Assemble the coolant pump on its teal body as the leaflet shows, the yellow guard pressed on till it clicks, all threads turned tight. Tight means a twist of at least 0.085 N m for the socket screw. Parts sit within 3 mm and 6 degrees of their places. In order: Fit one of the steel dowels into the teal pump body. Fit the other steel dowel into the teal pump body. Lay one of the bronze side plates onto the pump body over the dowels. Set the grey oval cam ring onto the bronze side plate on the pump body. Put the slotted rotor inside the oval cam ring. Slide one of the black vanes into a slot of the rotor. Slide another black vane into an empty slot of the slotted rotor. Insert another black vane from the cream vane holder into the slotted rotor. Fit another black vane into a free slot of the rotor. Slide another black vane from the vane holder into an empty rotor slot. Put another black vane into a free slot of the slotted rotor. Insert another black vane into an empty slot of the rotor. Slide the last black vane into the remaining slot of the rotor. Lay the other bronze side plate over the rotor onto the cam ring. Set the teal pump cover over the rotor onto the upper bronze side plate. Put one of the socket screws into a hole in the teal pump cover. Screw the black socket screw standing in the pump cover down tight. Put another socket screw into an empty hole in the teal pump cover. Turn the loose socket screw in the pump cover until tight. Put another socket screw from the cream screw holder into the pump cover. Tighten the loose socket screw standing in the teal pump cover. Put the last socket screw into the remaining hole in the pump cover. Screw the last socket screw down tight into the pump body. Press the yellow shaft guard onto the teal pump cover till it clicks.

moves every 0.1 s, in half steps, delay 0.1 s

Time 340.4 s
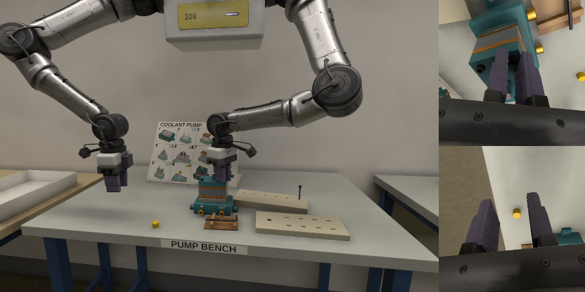C512 R423568409500600500504500600034e363467420 L500569428500600500438500422012e568500390

L509500478
L527500465
L533500475
L521498499
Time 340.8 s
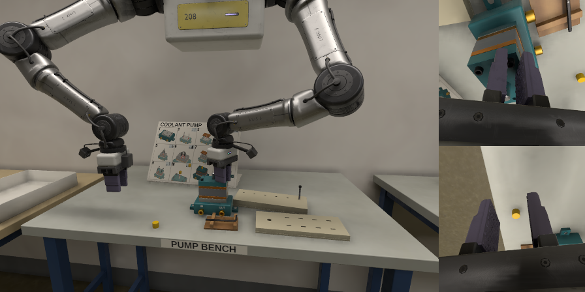C512 R423568410500600500504500600034e363467420 L503569425500600501438501422013e573498388

L494500525
L472500539
L473500526500500500500
L488500505
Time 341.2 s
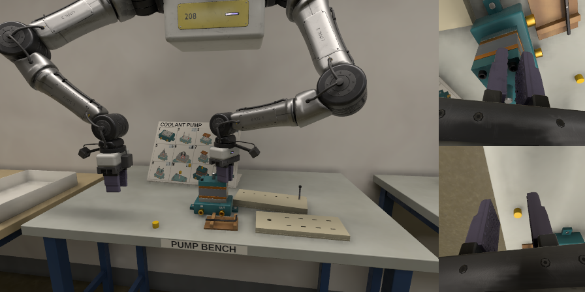C512 R423568409500600500504500600034e363467420 L501568428500600499438499422013e570500391

L499500496
hold
hold
hold
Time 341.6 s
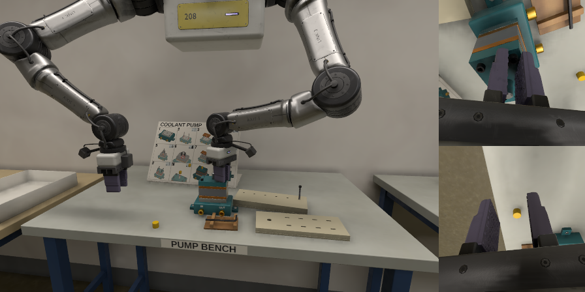C512 R423568409500600500504500600034e363467420 L500568428500600500438500422012e569500390

L505502495
L510502492500500500488
hold
hold
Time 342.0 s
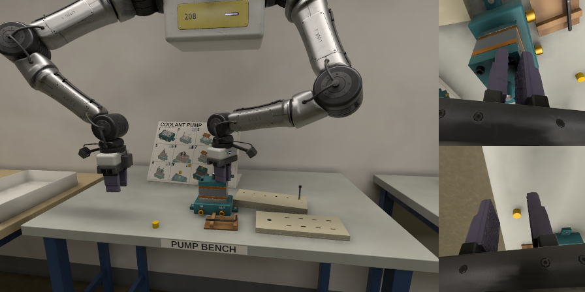C512 R423568409500600500504500600034e363467420 L502569427500600500438500422012e571500390

hold
L500500500502504500500
L500500500502532500500
L500500500500562500500e467480457
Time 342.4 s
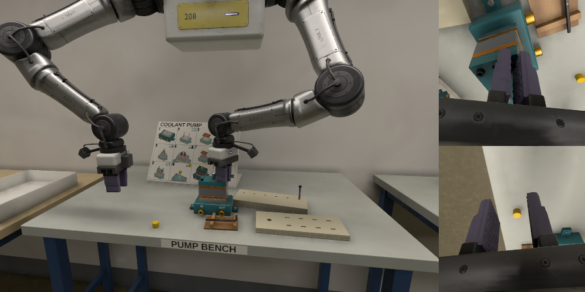C512 R423568409500600500504500600034e363467420 L502569427500600500435500424007e570499388

L500500500500576500500
L500500500500580500500
L500500500500580500500e475484477
L500500500500574500510e496498499
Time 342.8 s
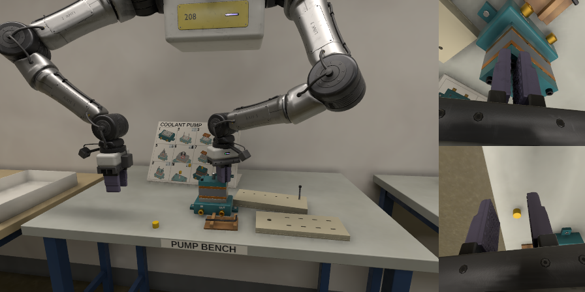C512 R423568409500600500504500600034e363467420 L502569427500600500405500470008e562494380

L500500500500546500500
hold
L500500500500504500500
hold
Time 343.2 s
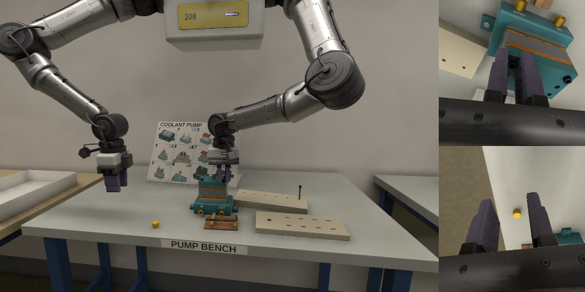C512 R423568409500600500504500600034e363467420 L502569427500600500400500497018e562494380

Le505504505
hold
hold
hold
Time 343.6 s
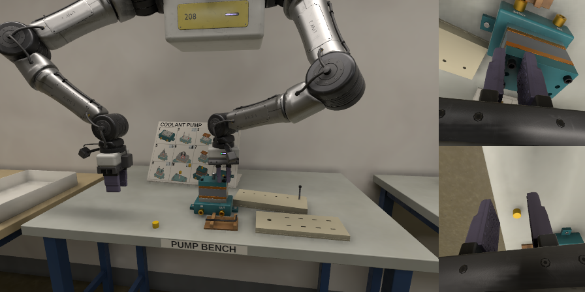C512 R423568409500600500504500600034e363467420 L502569427500600500400500498018e563494380

L500488500
L504478501500498500503
L520476503500484500500
L541482508500470500500
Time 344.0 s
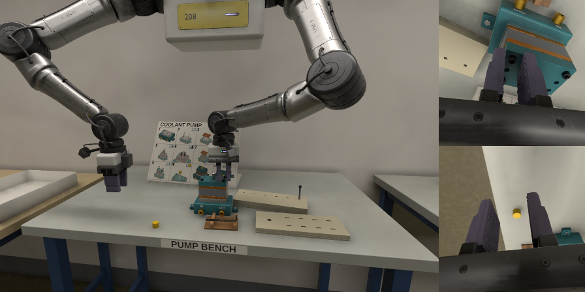C512 R423568409500600500504500600034e363467420 L502565427500600500400500496019e565494380

L563492513500464500500
L574500516500464500500
L581506515500464500500
L583510516500464500500
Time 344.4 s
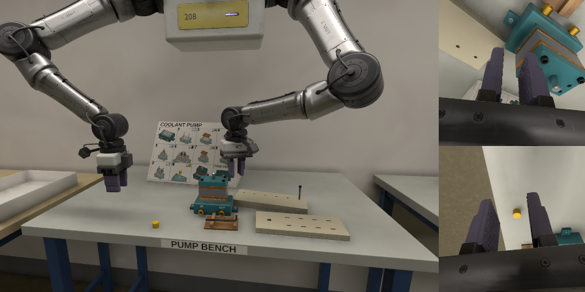C512 R423568409500600500504500600034e363467420 L516564430500600500405500470021e583493386

L581512515500464500500
L581512515500464500500e580480535
L581512515500464500500
L581512515500464500500
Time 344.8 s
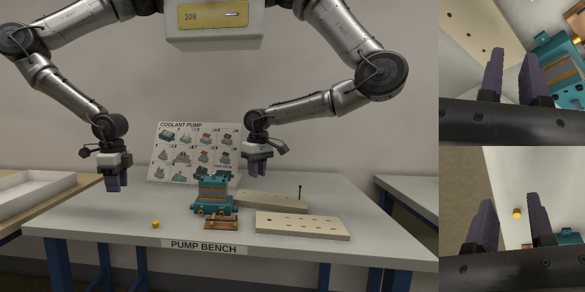C512 R423568409500600500504500600034e363467420 L534567433500600500416500445021e601489394

L581512515500464500500
L583512516500464500500
L581514515498464500500
L579514515498464500500
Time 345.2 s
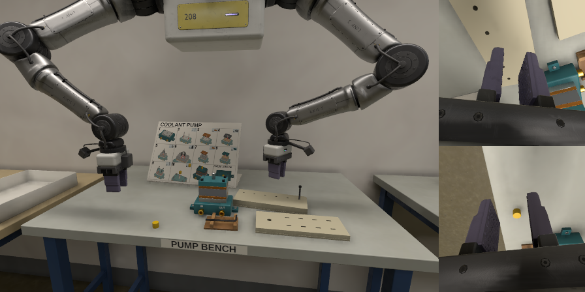C512 R423568409500600500504500600034e363467420 L552569436500600500434500425021e616482404

L573516513500464500500e546466532
L565520511500464500500
L548522507500464500500
L529520507500468500500
